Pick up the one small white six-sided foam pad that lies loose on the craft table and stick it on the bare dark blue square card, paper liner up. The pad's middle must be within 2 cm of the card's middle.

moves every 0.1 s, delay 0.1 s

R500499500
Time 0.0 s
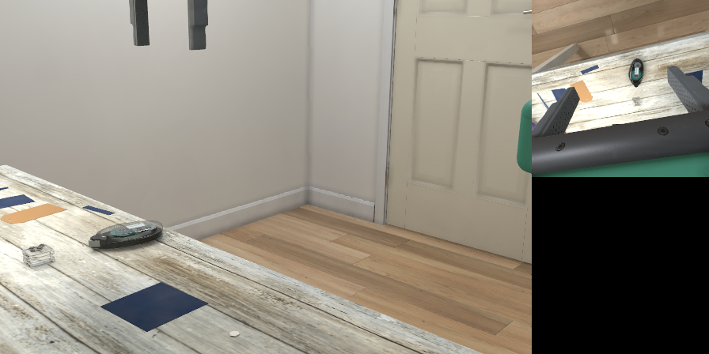C516 R469517460499600500571501429110e527431452

R503502495499500500500
R507505487498500502489
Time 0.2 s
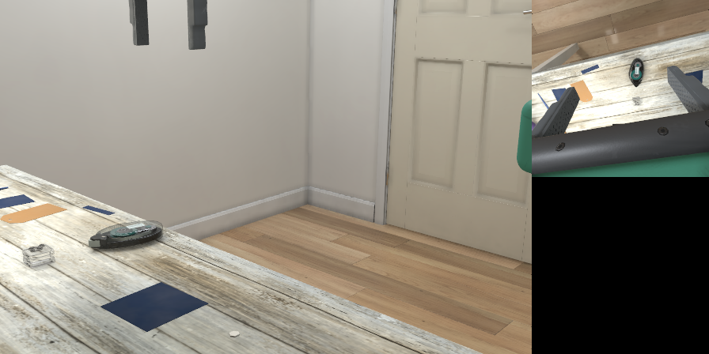C516 R469517460499600500571501429110e527431452

R512508476497500504500
R514511468495501505489
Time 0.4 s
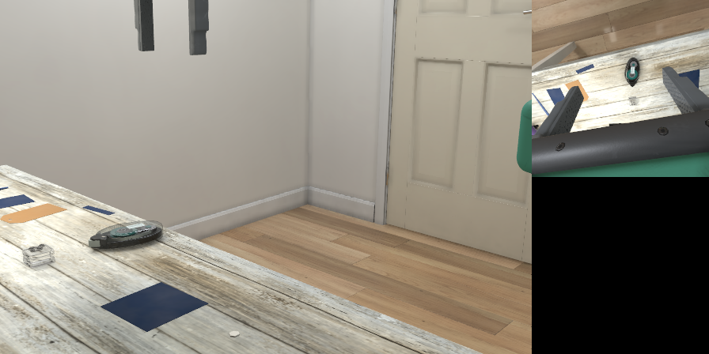C516 R471519456497600499571501429099e529431452

R517514461493501506500
R518517458492501508488
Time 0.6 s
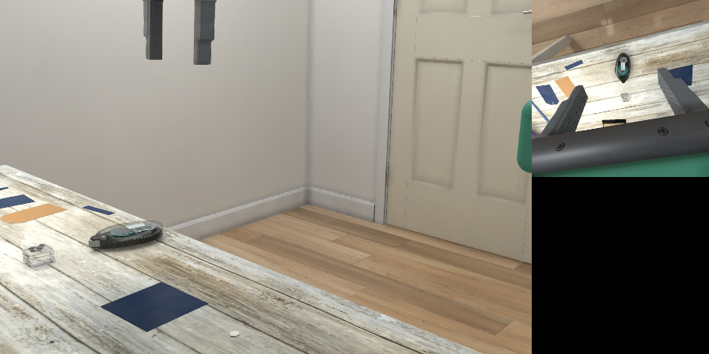C516 R474522448493600495570501429088e532429450

R519516457491501509500
R518517457490501509488
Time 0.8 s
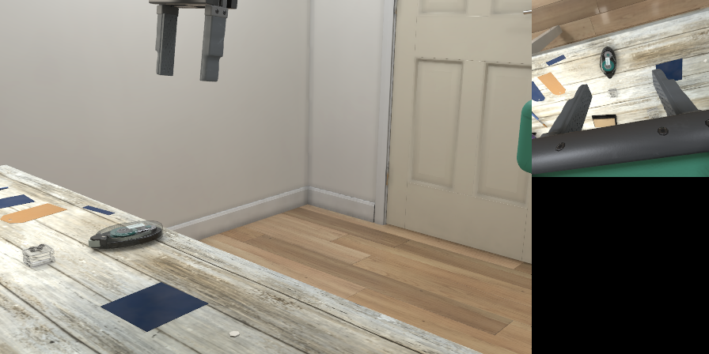C516 R478526439487599489570502428076e536427448

R517518456490501510500
R517518456490500511489
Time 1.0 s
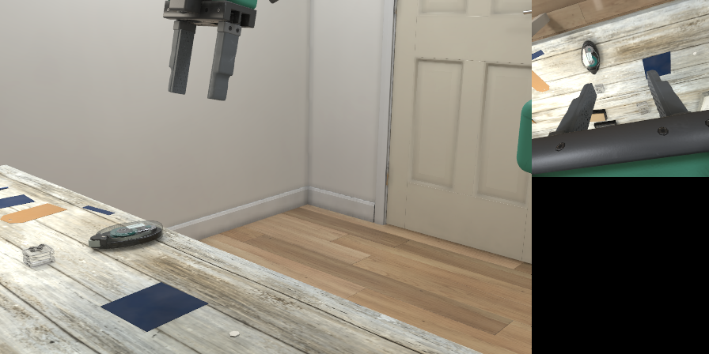C516 R481530430480597483569501428064e540427448

R518520457489500510500
R517521457489501510488
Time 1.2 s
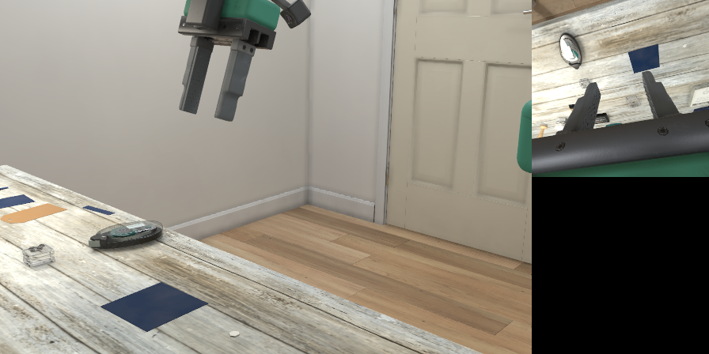C516 R485534420473593476569502427053e544429447

R515521458489501510500
R514522458489500510488
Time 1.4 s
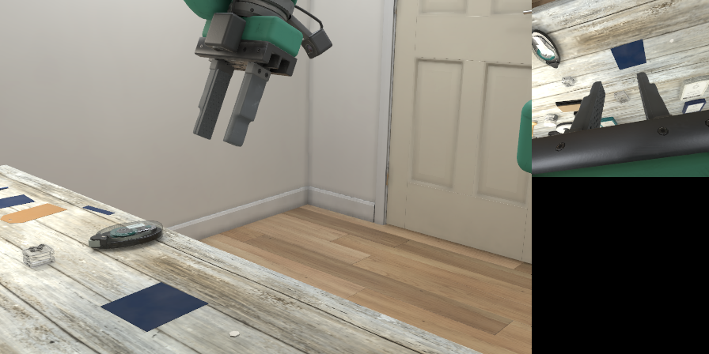C516 R488539411466589470568501426041e546432447

R514525458490500509500
R512526459491501509491
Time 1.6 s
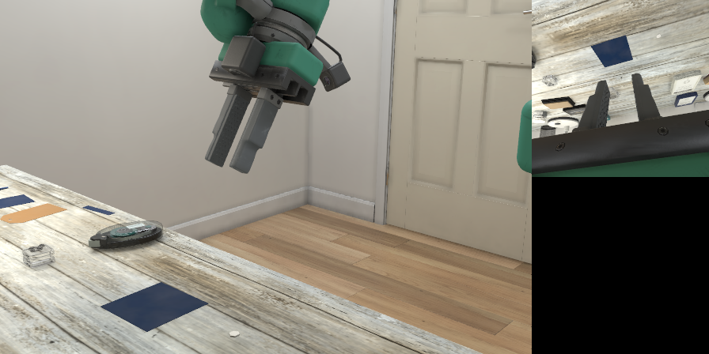C516 R491545402460584464568501426029e546437447

R509528461491501508500
R507530464492500507500
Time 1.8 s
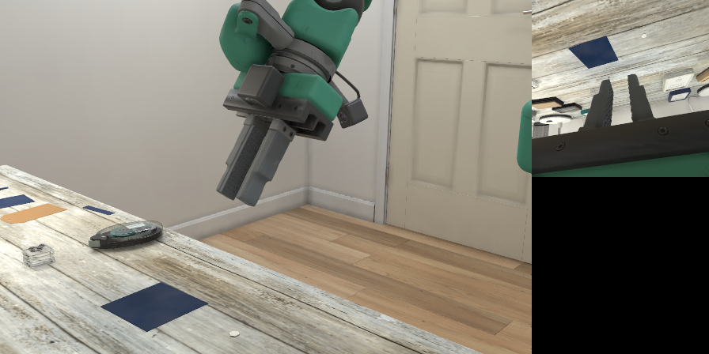C516 R493550394454579460567501426020e545445446

R505531470495500505500
R500527477497500504500
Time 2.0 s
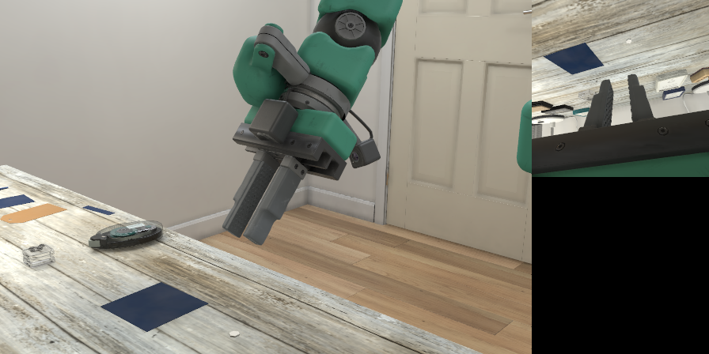C516 R495558386451575456567500426020e543454445

R498524485
R495520491
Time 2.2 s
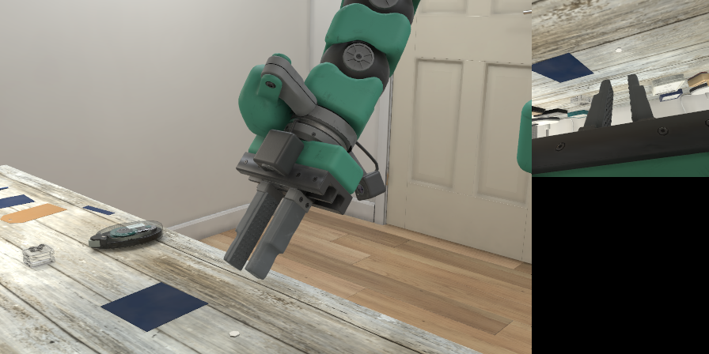C516 R495564382450574455567500426020e541462443

R497512495
hold
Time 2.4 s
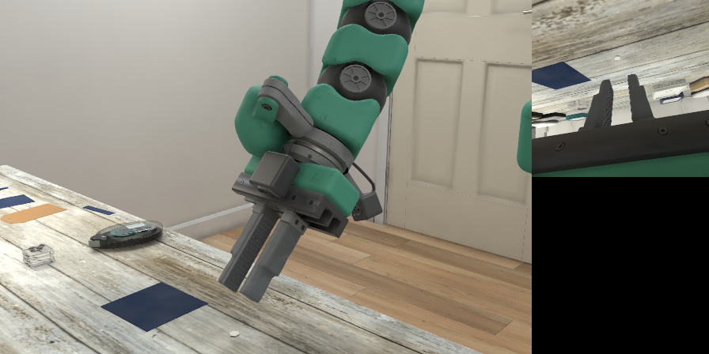C516 R494567380450574455567500426020e539467441

hold
hold
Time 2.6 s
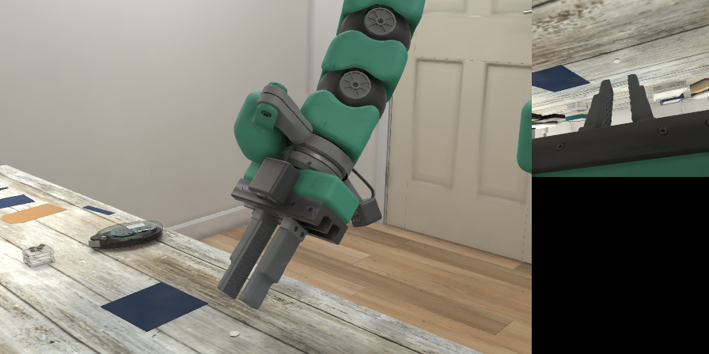C516 R494568380450573455567500426020e539468440

R500500501
hold
R500500499
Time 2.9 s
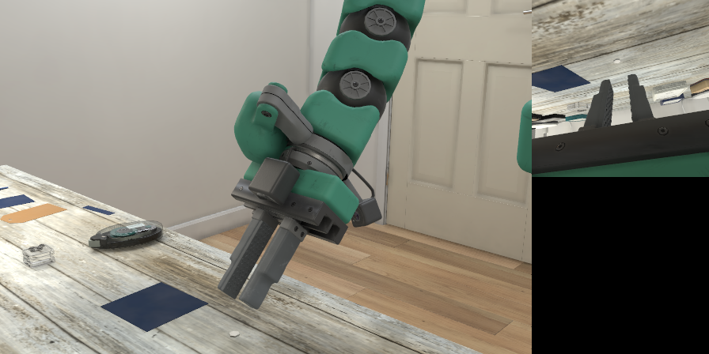C516 R494568380450574455567500426020e539468441

R497505496500499500500
R495511494500497500500
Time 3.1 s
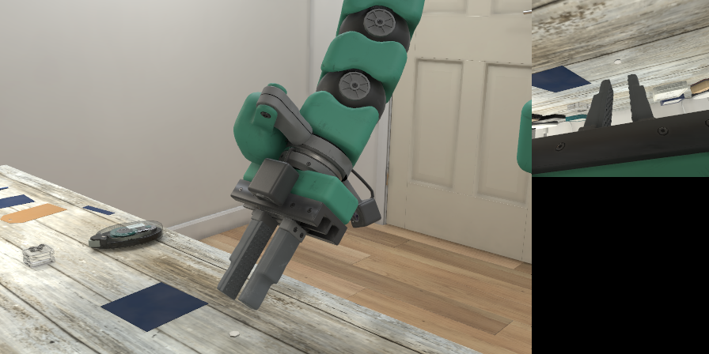C516 R494568380450574455567500426020e539469440

R495512495500497500500
R496509498500498500500
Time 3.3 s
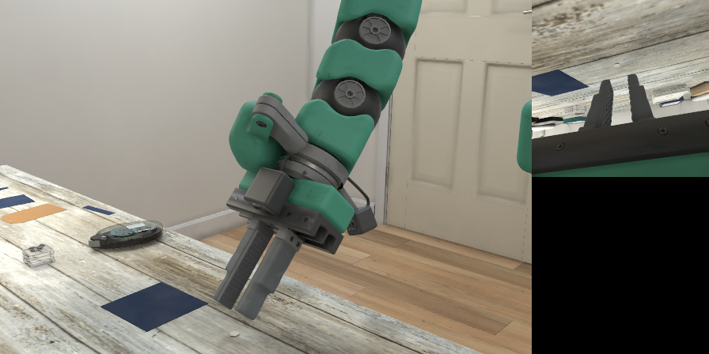C516 R493571378451574454569500427020e538472440

R498505499
R500503500
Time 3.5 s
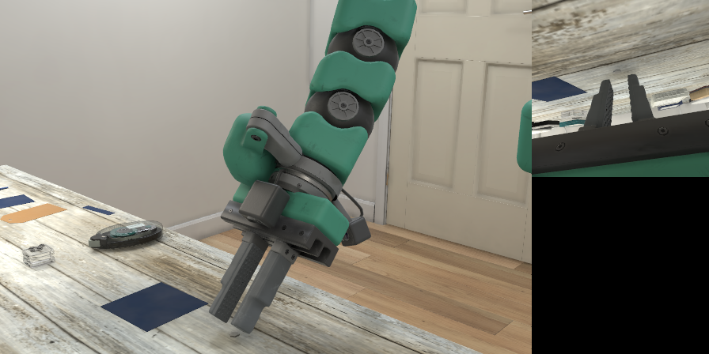C516 R492574378452574453570500428020e537474440

R501502500
R501502500
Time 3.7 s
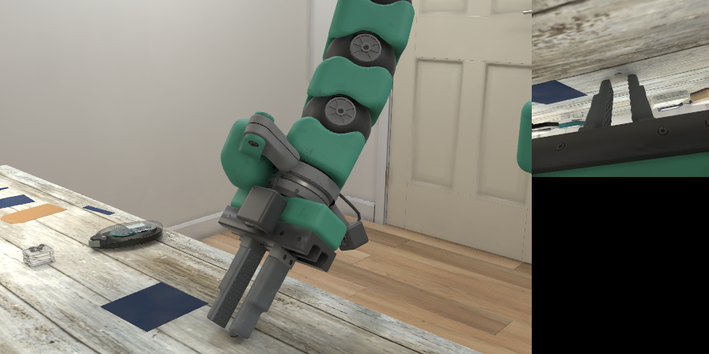C516 R492575378452574453570500429020e537475440

hold
hold
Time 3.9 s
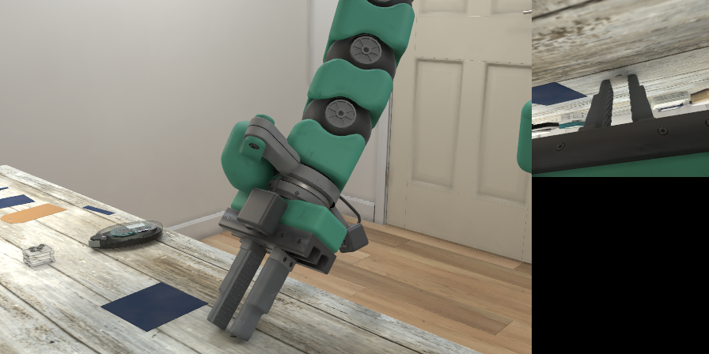C516 R492575378452574453570500429020e537476440

R501500500
R501499500500499500496
hold
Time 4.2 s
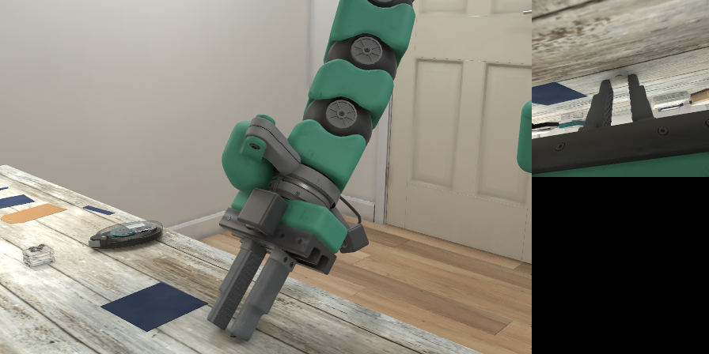C516 R492575378452574453570500429020e537476440

R500499500500500500496
hold
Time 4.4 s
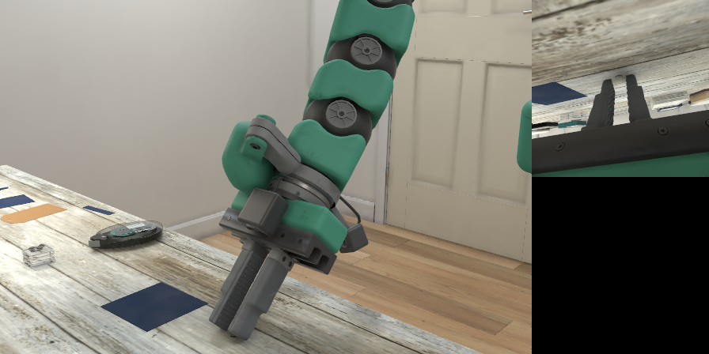C516 R492575378452574453570500429016e538476440

R500499500500500500497
hold
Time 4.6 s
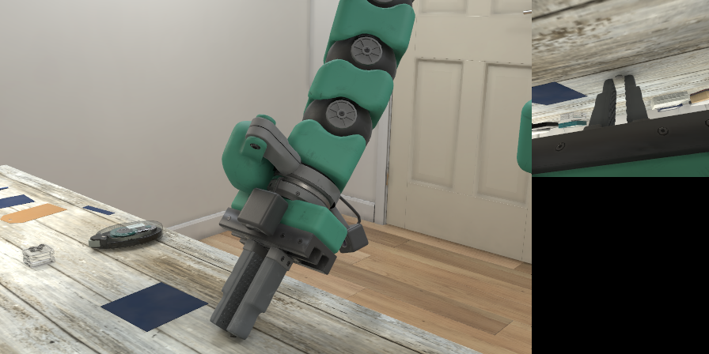C516 R492575378452574453570501429013e537476440

R501499500500500500497
hold
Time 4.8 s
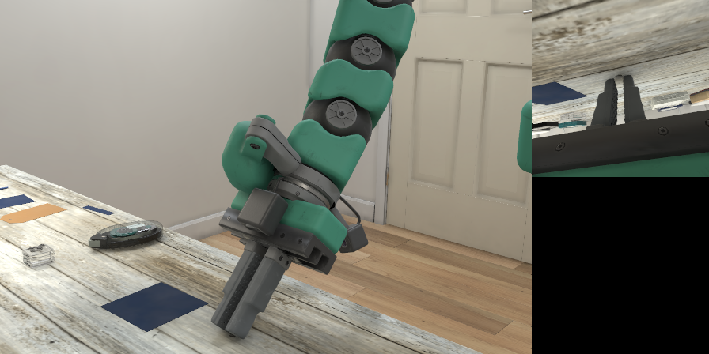C516 R492575378452574453570501429009e537476440

hold
R500499500
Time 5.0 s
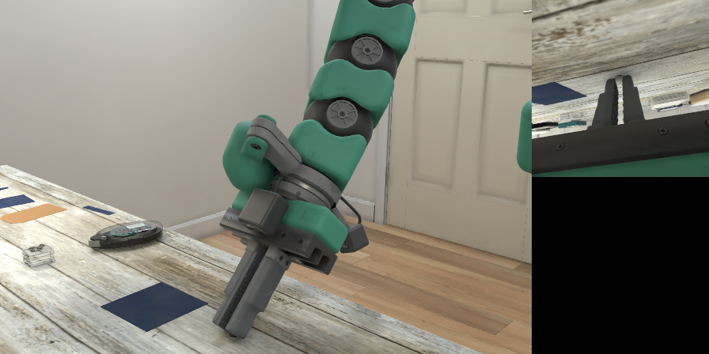C516 R492575378452574453570501429008e537476440

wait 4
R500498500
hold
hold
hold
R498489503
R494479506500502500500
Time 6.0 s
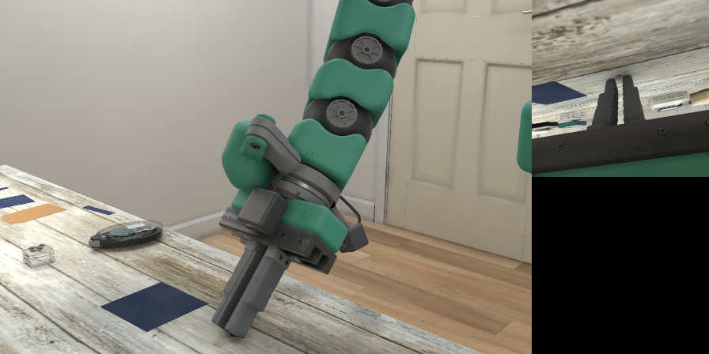C516 R492575378452574453570501429008e537476440

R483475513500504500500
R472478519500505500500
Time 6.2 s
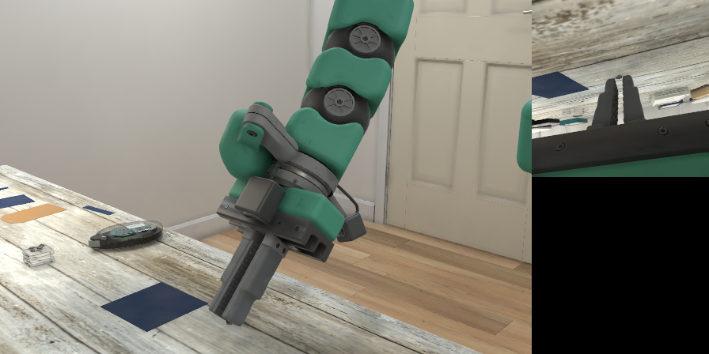C516 R490571379451574453569501428008e538472440

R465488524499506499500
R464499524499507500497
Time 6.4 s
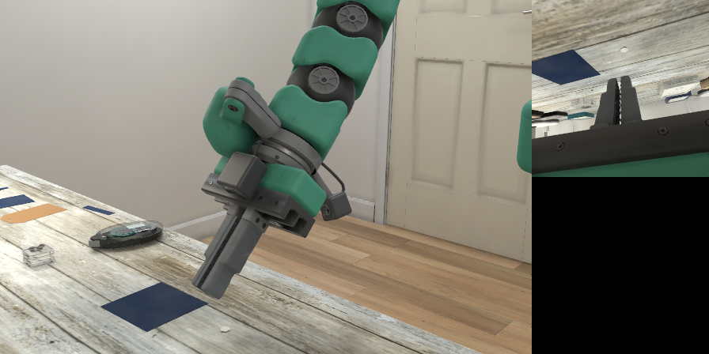C516 R485566383450574455567500426003e537468442

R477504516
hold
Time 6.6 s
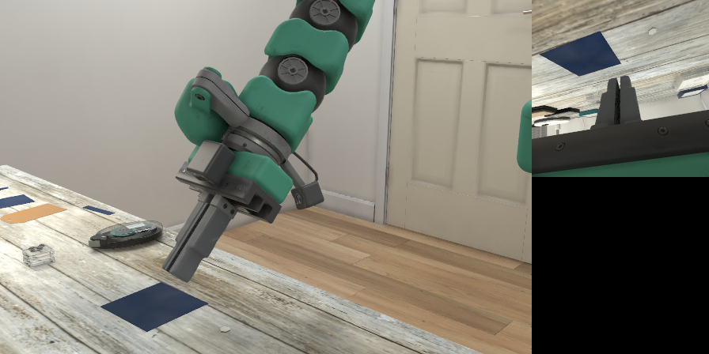C516 R477566388448574457563499423003e537469444

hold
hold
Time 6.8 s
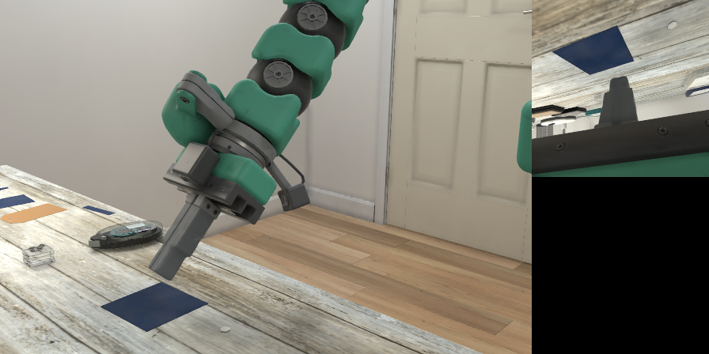C516 R475567390447573457562499422000e537471445

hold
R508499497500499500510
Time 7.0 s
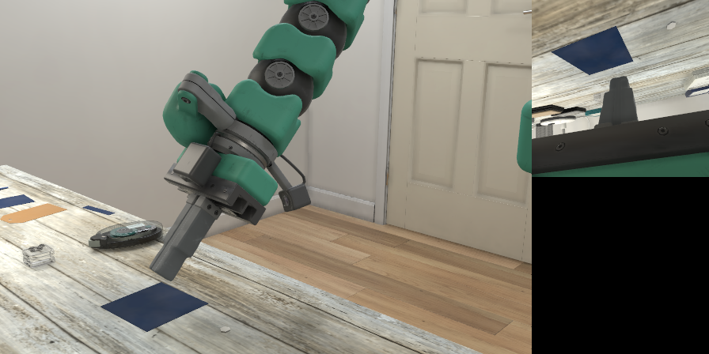C516 R475567390447574458562500422000e537470445

R515499494500499500516
R522500491500497500500
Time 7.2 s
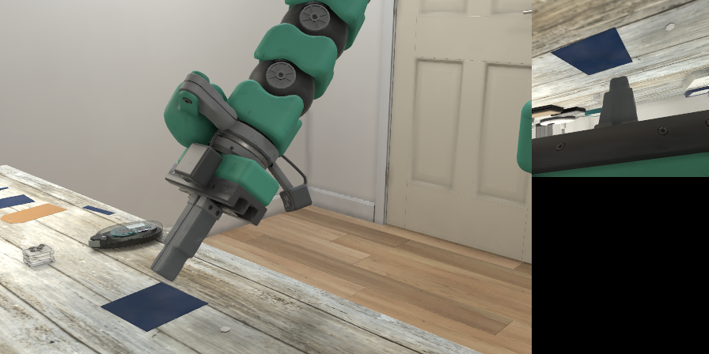C516 R476567389447574457563500422001e537470445

R526502489500495500504
R527504489500495500500
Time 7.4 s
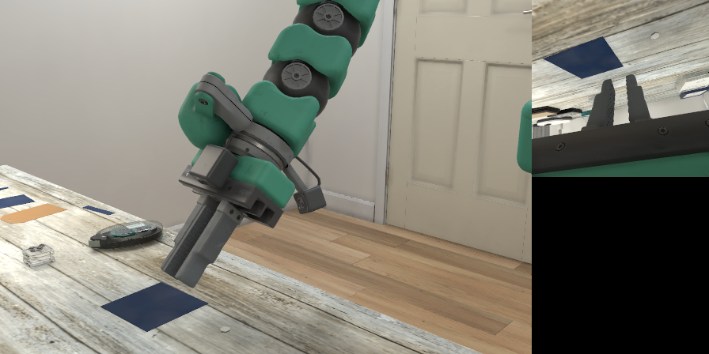C516 R481567387448573457564500423016e537469444

R522504491500496500500
R516505493500496500500
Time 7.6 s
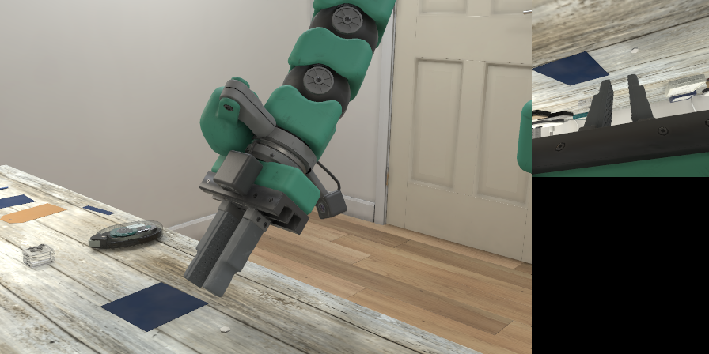C516 R486568385449573455567500426020e538469444

R511506495
R505504498
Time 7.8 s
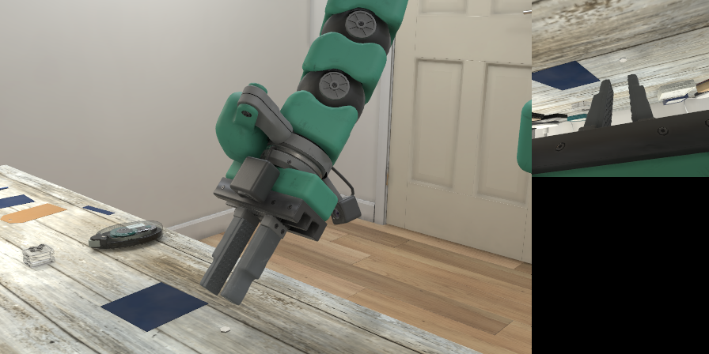C516 R490569383451573453569500427020e538470444

hold
hold
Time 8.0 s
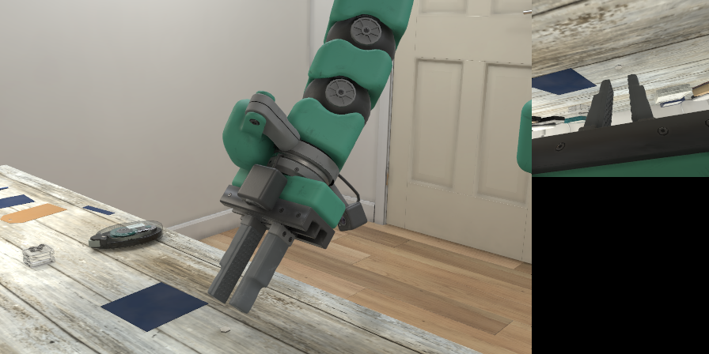C516 R492571382451574453569500428020e538471444

hold
hold
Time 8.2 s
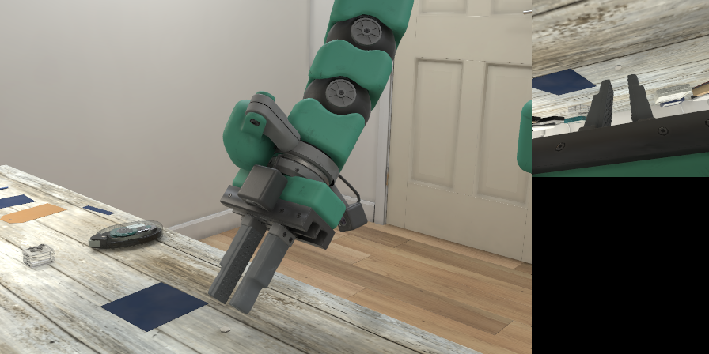C516 R491571382451574453569500428020e538471444

R497502498500499500500
R496505495500498500500
R497507495
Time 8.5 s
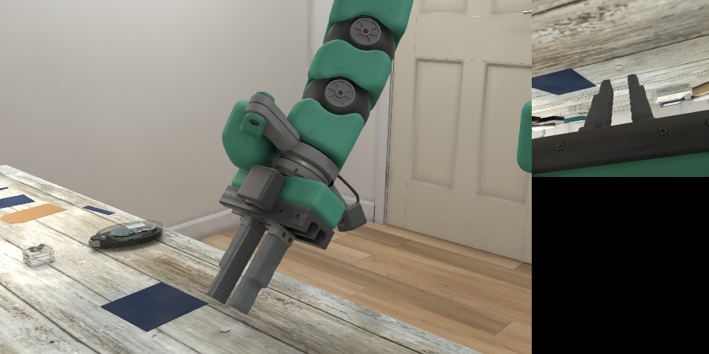C516 R491571382451574453570500428020e538472444

R499506497
R499504499
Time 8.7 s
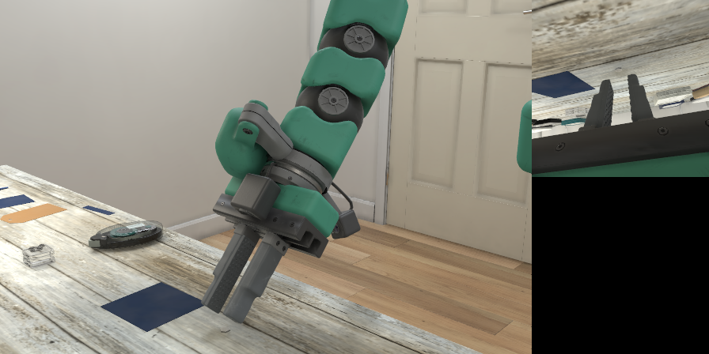C516 R490573381452574452571500429020e538474443

R500503500e497502496
R500502500
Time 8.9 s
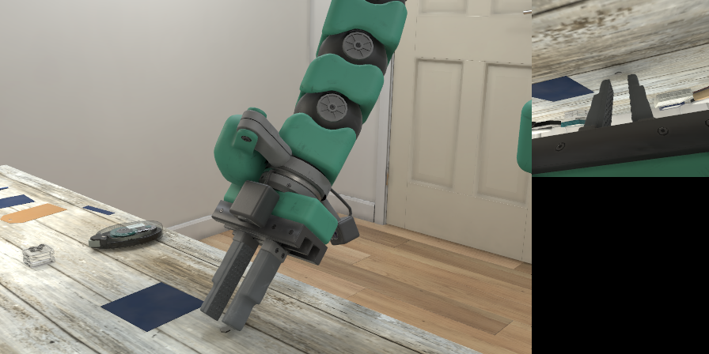C516 R490574381452574452571500429020e538475443

R500502500
hold
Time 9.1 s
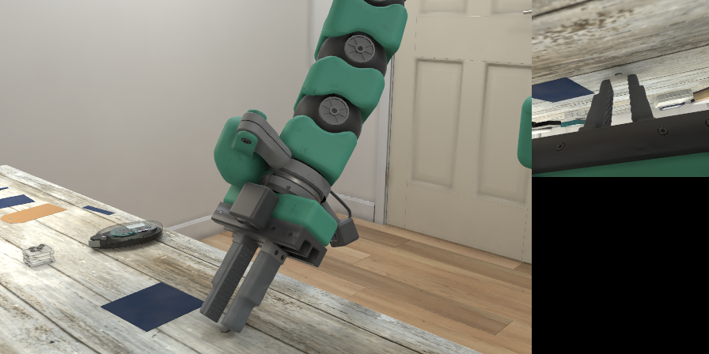C516 R490575380452574452571500429020e537475442

hold
hold
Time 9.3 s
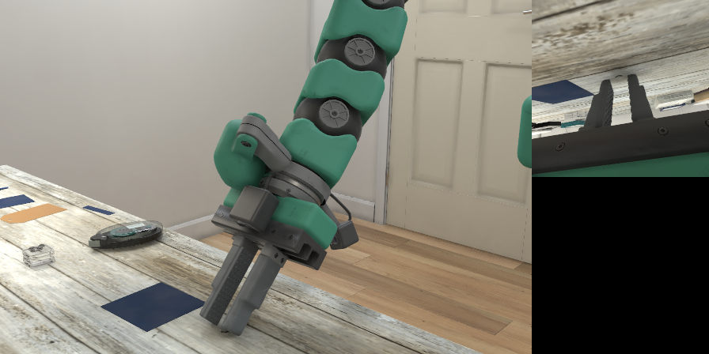C516 R490575380452574452571500429020e537476442

hold
R501500501
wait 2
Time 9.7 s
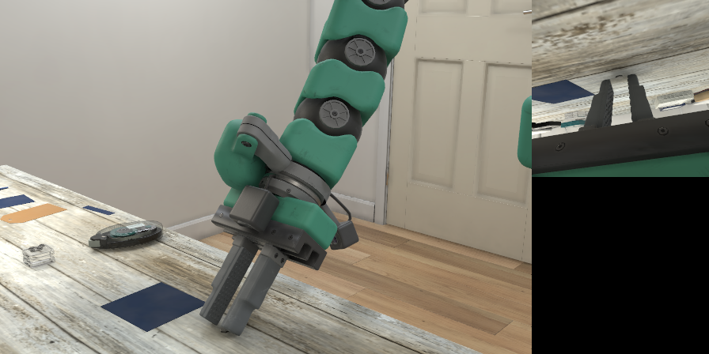C516 R490575381452573452571500429020e537476442

hold
R501500500500500499496
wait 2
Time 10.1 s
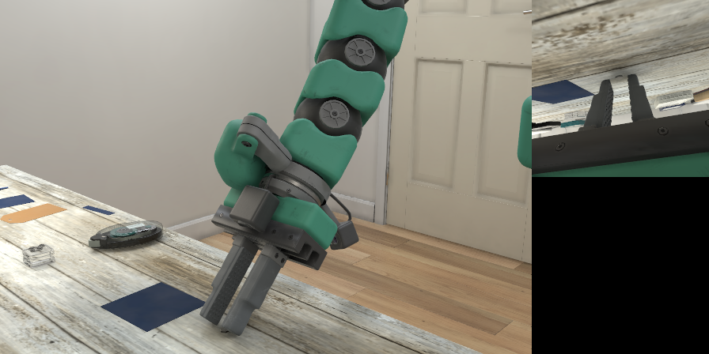C516 R490575381452574452571500429020e537476442

hold
R501500500500500500496
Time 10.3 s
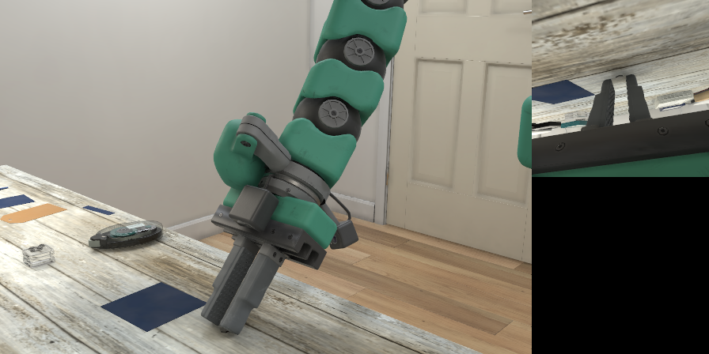C516 R490575381452574452571500429016e537476442

hold
R501500500500500499497
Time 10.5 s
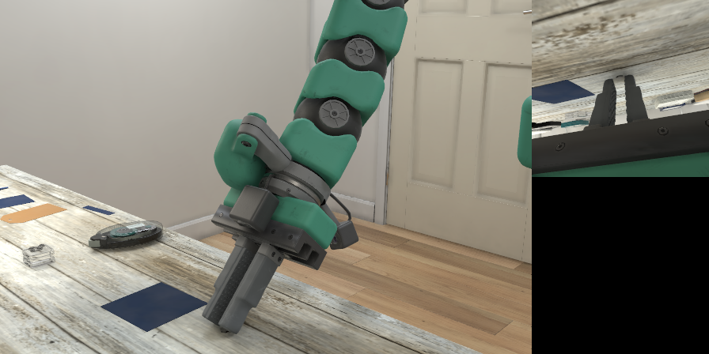C516 R490575381452573452571500429013e537476442

hold
R501500499500500500497
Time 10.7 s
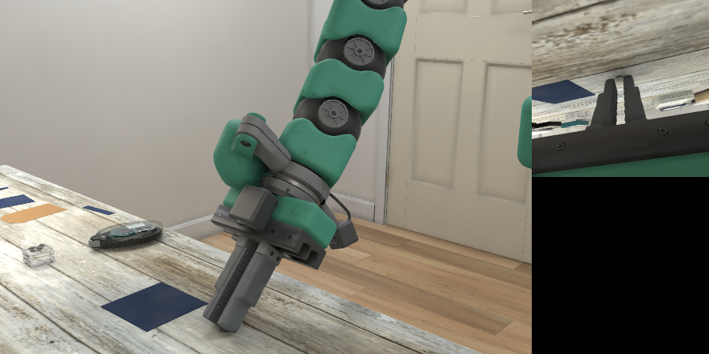C516 R490575381452574452571500429010e537476442

hold
hold
